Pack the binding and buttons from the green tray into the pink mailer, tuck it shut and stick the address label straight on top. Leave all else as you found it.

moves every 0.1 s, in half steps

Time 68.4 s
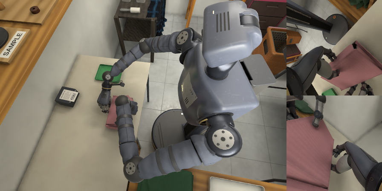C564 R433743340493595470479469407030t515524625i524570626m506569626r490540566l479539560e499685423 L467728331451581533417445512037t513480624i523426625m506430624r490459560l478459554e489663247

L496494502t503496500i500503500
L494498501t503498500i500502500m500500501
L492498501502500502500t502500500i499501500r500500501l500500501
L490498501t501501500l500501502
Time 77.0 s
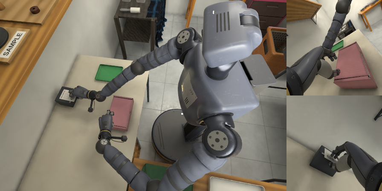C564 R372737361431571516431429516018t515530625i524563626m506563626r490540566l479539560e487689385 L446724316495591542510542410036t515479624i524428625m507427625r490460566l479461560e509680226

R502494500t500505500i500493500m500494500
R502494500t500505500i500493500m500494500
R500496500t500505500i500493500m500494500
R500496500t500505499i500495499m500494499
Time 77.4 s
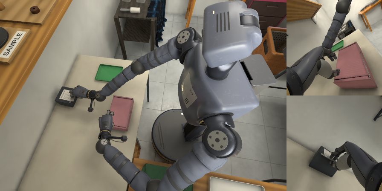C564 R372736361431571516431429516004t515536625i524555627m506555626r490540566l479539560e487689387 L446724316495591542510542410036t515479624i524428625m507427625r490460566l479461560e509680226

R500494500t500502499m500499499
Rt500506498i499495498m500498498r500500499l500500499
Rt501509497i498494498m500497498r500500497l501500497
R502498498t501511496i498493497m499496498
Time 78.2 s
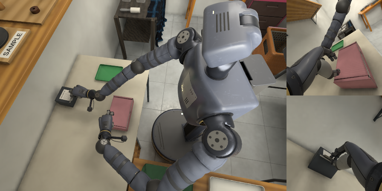C564 R371734361431571516431429516000t515540623i524552626m506552624r490540561l479539555e487689388 L446724316495591542510542410036t515479624i524428625m507427625r490460566l479461560e509680226

R494470501r500500497l500500498
R490466503l500500498
R488464503r500501497l500501498
R488458503
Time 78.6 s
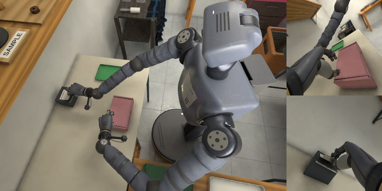C564 R369727361431571516431429516000t515540623i524551625m506552625r491540558l479540553e485686390 L446724316495591542510542410036t515479624i524428625m507427625r490460566l479461560e509680226

R487454505
R492450503r499501499l500501499
R500448500
R512442497
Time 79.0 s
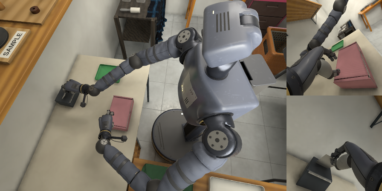C564 R368716362431571516431429516000t515540623i524551625m506552625r490541557l479541551e484684394 L446724316495591542510542410036t515479624i524428625m507427625r490460566l479461560e509680226

R529440495498500500500r500502499l500501499e505494543
R560456487494496495500e520504557
R589474480493494493500e533516562
R601488479493494493500e540520557
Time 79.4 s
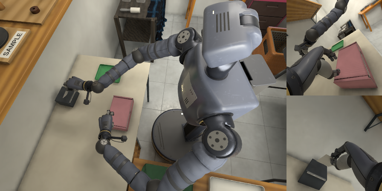C564 R380706359433573512429432517000t515540623i524551625m506552625r490543556l478542551e489685406 L446724316495591542510542410036t515479624i524428625m507427625r490460566l479461560e509680226

R603498477493494493500e541520549
R603502475495494493500e540520541
R603502475496494496500e539520533
R604502473498494498500e538520524
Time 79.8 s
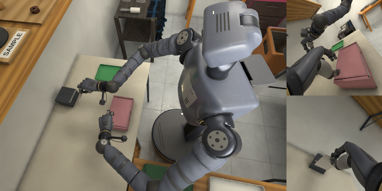C564 R403706353436576505425436516000t515540623i524551625m506552625r490543556l478542550e497689415 L446724316495591542510542410036t515479624i524428625m507427625r490460566l479461560e509680226

R604504471500496498500e534522516
R602508469502498500500e532524506
R600508467e531528495
R599512461504500504500e530532483
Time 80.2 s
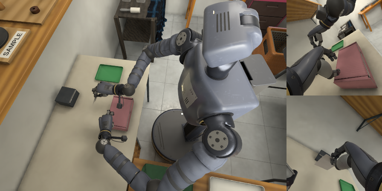C564 R426707347436576504425436514000t515540623i524551625m506552625r490543556l478542550e505695417 L446724316495591542510542410036t515479624i524428625m507427625r490460566l479461560e509680226

R595514456505502507500e527536473
R588516453505502507500t501508498m500495497e524536462
R580516455505504507500e523536458
R565516463505504507500
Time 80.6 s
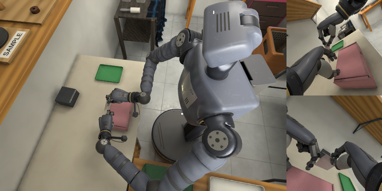C564 R444710339432573508428432512000t515540624i524551625m506552624r490543556l478542550e510702410 L446724316495591542510542410036t515479624i524428625m507427625r490460566l479461560e509680226

R547516473504502504500
R528516483504502502500
R515514490
hold
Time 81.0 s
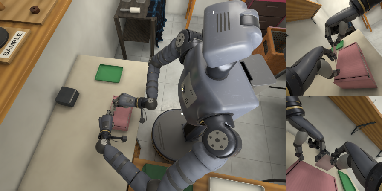C564 R453713334430571512430429512000t515540624i524551625m507552624r490543556l478542550e514706405 L446724316495591542510542410036t515479624i524428625m507427625r490460566l479461560e509680226

hold
hold
R500504500
R500510500
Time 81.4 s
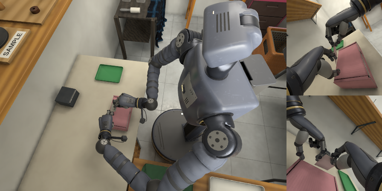C564 R453713334430571511430429512000t515540624i524551625m507552624r490543556l478542550e514706405 L446724316495591542510542410036t515479624i524428625m507427625r490460566l479461560e509680226

R502518498500498500500
R506522499
R514524498500498502500
R521524496
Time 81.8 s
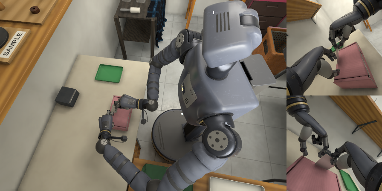C564 R454718333430570511430429511000t515540624i524551625m507552624r490543556l478542550e516707406 L446724316495591542510542410036t515479624i524428625m507427625r490460566l479461560e509680226

R525526497500500504500e510506499
R525528497501500506500
R521528496501500506500 L503500508e496494502
R521528496501500506500 L506502519
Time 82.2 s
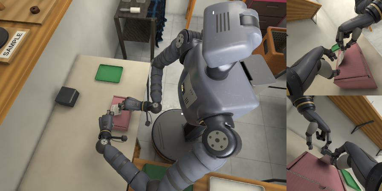C564 R459723332427568511433427510000t515540624i524551625m507552624r490543556l478542550e519708405 L446724316495591542510542410036t515479624i524428625m507427625r490460566l479461560e509680226

R519530496501500506500 L510504533500502500500
R516534498502500504500 L513506546
R510532499500500504500 L514506552
R508530499 L516506554
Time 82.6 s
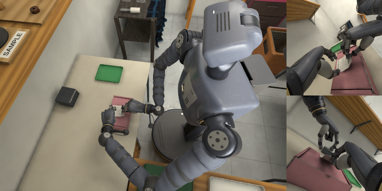C564 R463730332425565511436424510000t515540624i524551625m507552624r490543556l478542550e522710404 L448725324496591542509542410036t515479624i524428625m507427625r490460566l479461560e507681230

R506524499 L516508554
R504514498 L515512550e487504525
L511524531e492508521
Rt502508497i498495498m499495497 L507534513
